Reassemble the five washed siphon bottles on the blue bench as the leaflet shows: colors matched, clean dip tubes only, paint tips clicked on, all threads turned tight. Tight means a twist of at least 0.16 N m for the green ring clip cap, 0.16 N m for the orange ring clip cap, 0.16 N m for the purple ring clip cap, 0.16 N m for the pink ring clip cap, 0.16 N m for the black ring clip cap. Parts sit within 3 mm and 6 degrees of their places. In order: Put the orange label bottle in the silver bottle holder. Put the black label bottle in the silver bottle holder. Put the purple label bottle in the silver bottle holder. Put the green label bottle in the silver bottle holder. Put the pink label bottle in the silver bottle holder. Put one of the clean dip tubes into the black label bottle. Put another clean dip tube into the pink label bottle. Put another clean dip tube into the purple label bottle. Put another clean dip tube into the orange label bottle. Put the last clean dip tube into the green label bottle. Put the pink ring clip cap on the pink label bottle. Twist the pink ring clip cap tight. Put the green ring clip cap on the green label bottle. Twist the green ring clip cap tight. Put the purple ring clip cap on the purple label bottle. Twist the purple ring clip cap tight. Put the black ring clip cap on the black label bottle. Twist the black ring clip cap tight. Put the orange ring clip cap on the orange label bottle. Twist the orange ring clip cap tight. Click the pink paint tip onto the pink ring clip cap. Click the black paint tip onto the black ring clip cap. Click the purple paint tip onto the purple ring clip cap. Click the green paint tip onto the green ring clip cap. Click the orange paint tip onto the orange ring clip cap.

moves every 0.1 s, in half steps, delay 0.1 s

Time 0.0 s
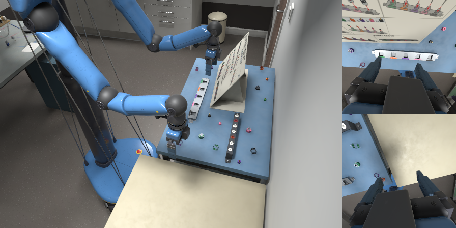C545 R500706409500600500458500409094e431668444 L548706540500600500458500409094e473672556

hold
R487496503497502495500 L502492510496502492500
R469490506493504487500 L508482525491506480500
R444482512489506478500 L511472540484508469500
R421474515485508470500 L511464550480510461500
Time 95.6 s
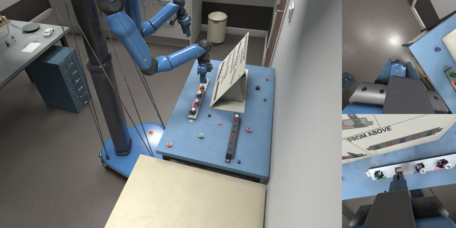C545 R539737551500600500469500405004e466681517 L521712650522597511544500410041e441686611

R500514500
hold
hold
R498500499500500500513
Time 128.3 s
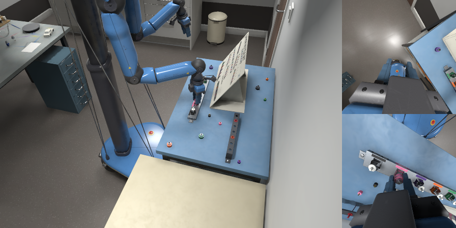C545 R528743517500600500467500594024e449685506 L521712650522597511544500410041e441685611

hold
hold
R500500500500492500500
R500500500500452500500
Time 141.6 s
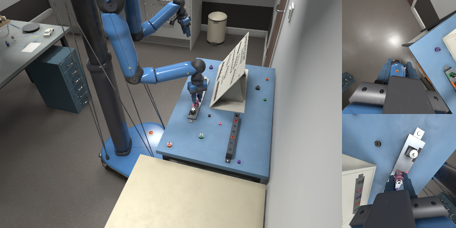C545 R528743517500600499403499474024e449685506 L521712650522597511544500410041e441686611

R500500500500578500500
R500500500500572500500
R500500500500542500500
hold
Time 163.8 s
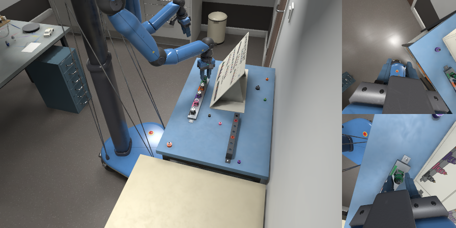C545 R544742568500600500589500546033e477674527 L521712650522597511544500410041e441685611

R500500500500390500500
R500500500500392500500
R500498500500392500500
R499498502500390500500
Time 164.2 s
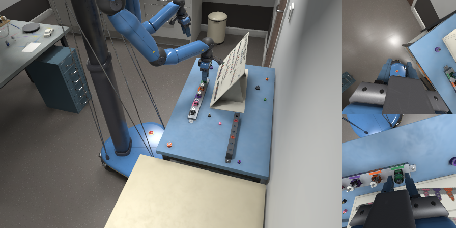C545 R545743568500600500525500597033e477674527 L521712650522597511544500410041e441685611

R499500502500398500467
R498500499500438500500
R498500499502478501500
R500500500
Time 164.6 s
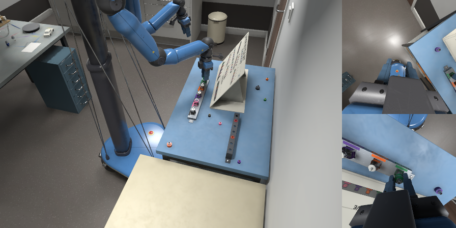C545 R544742568500600500466500594024e476675527 L521712650522597511544500410041e441685611

R500500500500508500500
R500500500500548500500
R500500500500590500500
R500500500500606500500
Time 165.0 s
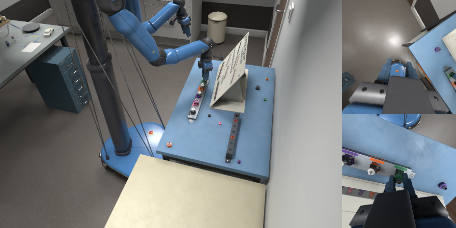C545 R544742568500600500491500600024e477674527 L521712650522597511544500410041e441685611

R500500500500608500500
R500500500500610500500
R499500502500610500500
R500500503500608500500
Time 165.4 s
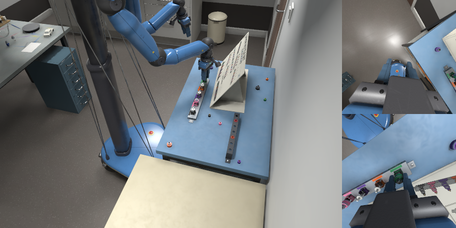C545 R544743568500600500568500573024e477675527 L521712650522597511544500410041e441685611

R500500503500608500500
R500500503500610500500
R502500501501610498500
R502500501501608498500
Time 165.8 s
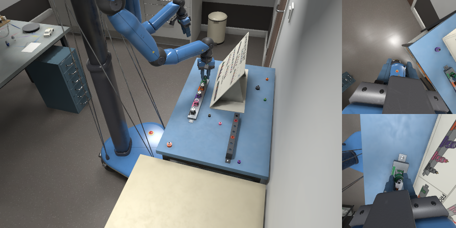C545 R544743568500600499600500499024e477674527 L521712650523597511544500410041e441685611

R502500501501608498500
R503500503501610498500
R503500503501610498500
R503500503501610498500
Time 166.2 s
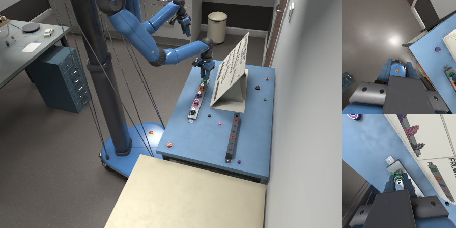C545 R544743568500600500566500425024e476675527 L520712650523597511544500410041e441685611

R503500503501610498500
R503500503501608498500
R504500501501608498500
R503500500501610498500
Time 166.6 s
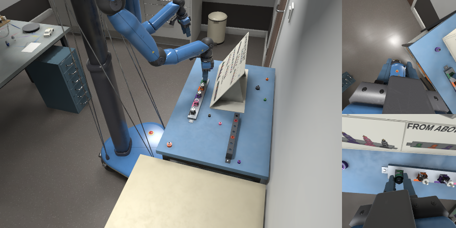C545 R544743568500600500478500402024e476674527 L521712650523597511544500410041e441685611

R503500500500610500500
R503500500500610500500
R503500500500610497500
R503500500500608497500
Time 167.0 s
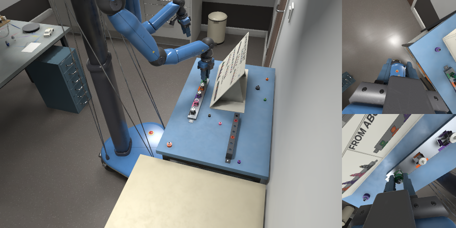C545 R544743568499600500412499452024e477674527 L521712650522597511544500410041e441686611

R503500500501608498500
R503500500500610500500
R503500500498610499500
R501500498498608499500
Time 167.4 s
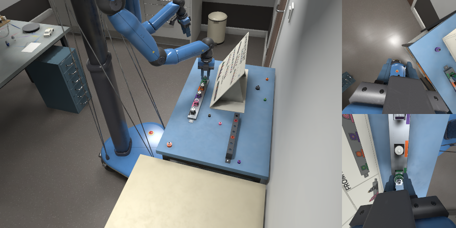C545 R544743568499600500403499523024e477674527 L521712650523597511544500410041e441686611

R501500498500602497500
R500498500500564497500
hold
R501500498500502500500
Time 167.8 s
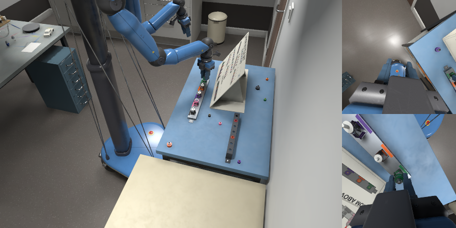C545 R544743568500600500432500573024e476675527 L521712650522597511544500410041e441686611

hold
hold
R500500500500500500510
R500500500500500500509
hold
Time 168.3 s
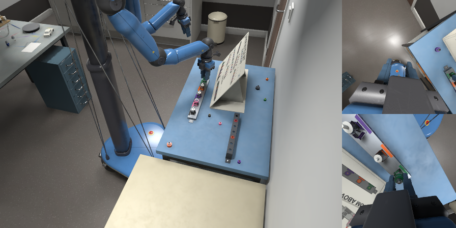C545 R544743568499600500432499573024e477674527 L521712650522597511544500410041e441685611

hold
hold
R500498500
R500498500498492499500
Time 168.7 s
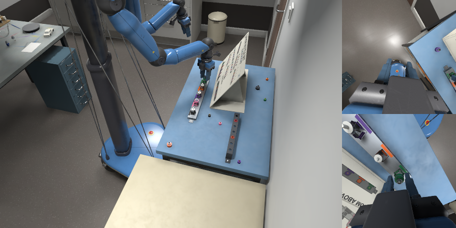C545 R544743568500600500432500573033e477674527 L521712650522597511544500410041e441685611

R500500500500454500500
R500500500500414500500
R500500500500396500500
R500500500500392500500
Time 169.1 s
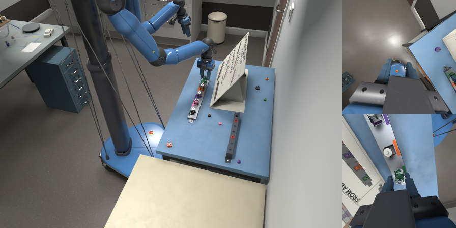C545 R545743568500600500407500537033e477674527 L521712650522597511544500410041e441685611

R500500500500392500500
R500498500500392500500
R498498499500390500500
R498500499500390500500
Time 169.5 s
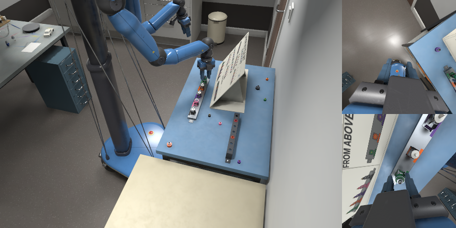C545 R544743568500600500416500446033e476675527 L521712650522597511544500410041e441685611

R500500500500392500500
R500500500500392500500
R500500500500392500500
R500500500499392502500
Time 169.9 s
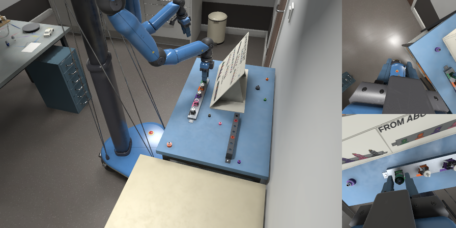C545 R544743568500600500473500404033e476675527 L521712650522597511544500410041e441685611

R500498500499392502500
R499498502500392500500
R499500502500392500500
R500500500500392500500
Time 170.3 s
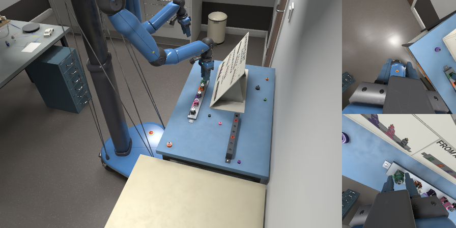C545 R544743569500600500561500421033e477674527 L521712650522597511544500410041e441686611

R500500500500392500500
R498500499500392500500
R498500499500390500500
R500498500500392500500
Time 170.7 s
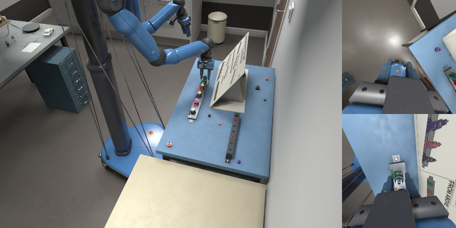C545 R544743568500600500598500482033e476675527 L521712650522597511544500410041e441685611

R500498500500392500500
R500500500500392500500
R500500500500392500500
R500500500500392500500
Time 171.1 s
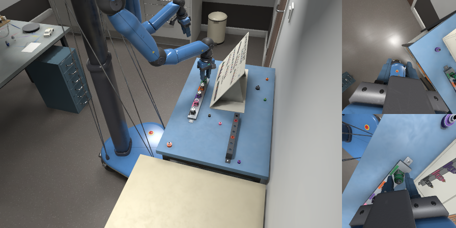C545 R544743568500600500573500569033e477674527 L521712650522597511544500410041e441685611

R500498500500392500500
R500498500500398500467
R500500500500436500500
hold
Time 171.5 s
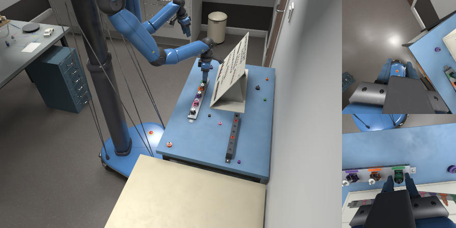C545 R544743568500600500515500599032e477674527 L521712650522597511544500410041e441685611

hold
R500500500500508500500
R500500500500544500500
R500500500500584500500
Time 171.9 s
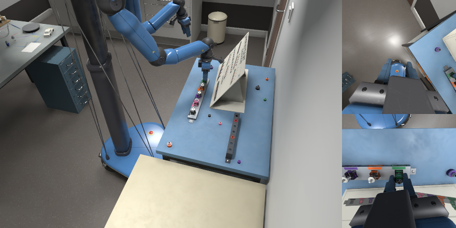C545 R544743568500600500526500597023e477674527 L521712650522597511544500410041e441685611

R500500500501602498500
R500500500501604498500
R502500501500604500500
R500500503500604500500
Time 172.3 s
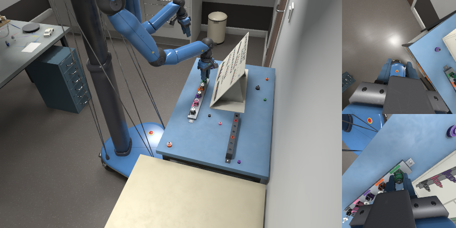C545 R544743568500600500581500558023e476675527 L521712650522597511544500410041e441686611

R500500503500604500500
R502500501500604500500
R502500501501604498500
R502500501501604498500
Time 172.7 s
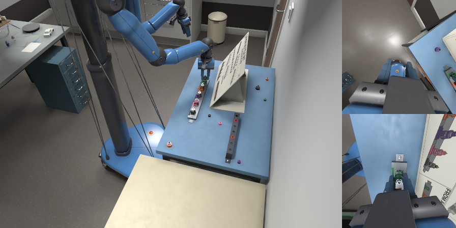C545 R544743568500600499598500482023e477674527 L521712650522597511544500410041e441685611

R502500501501604498500
R503500503501596498500
R503500503500558500500
R503500503500520500500
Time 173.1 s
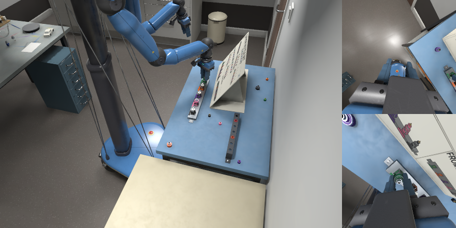C545 R544743568500600500562500421023e476675527 L520712650523597511544500410041e441685611

hold
hold
R502500501501538498500
R502500501501576498500
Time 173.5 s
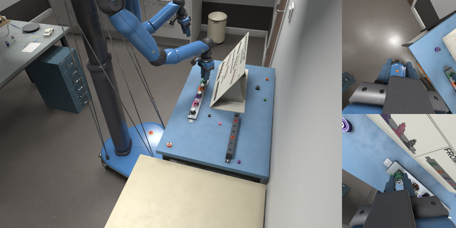C545 R544743568499600499555500416023e477674527 L521712650523597511544500410041e441685611

R502500501501588498500
R502500501501590498500
R503500500501592498500
R503500500500592500500
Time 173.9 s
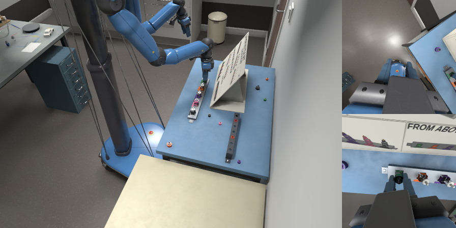C545 R544743568500600500490500401023e477674527 L521712650523597511544500410041e441686611

R502500501500590500500
R502500501500588500500
R500500500500500500500
hold
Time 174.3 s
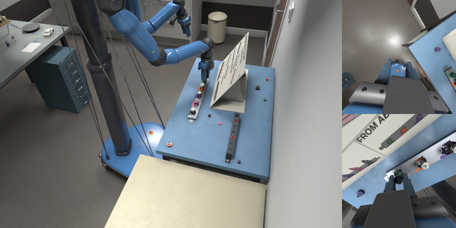C545 R544743568499600500437499422024e477674527 L521712650522597511544500410041e441685611

hold
hold
hold
R500500500500506500500
R500500500500540500500
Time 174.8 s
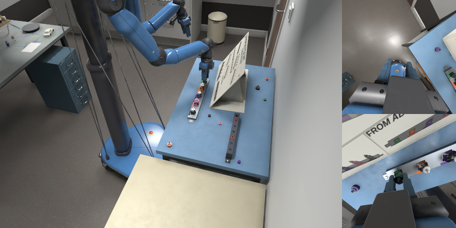C545 R544743568500600500449499414023e477674527 L521712650522597511544500410041e441685611

R500500500500578500500
R500500500500594500500
R500500500500592500500
R500500500500558500500
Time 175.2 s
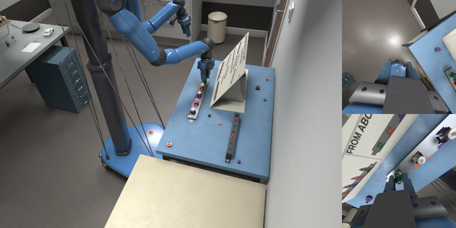C545 R544743568499600500411499455025e477674527 L521712650522597511544500410041e441685611

hold
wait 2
R500500500500502500510
R500500500500502500509
hold
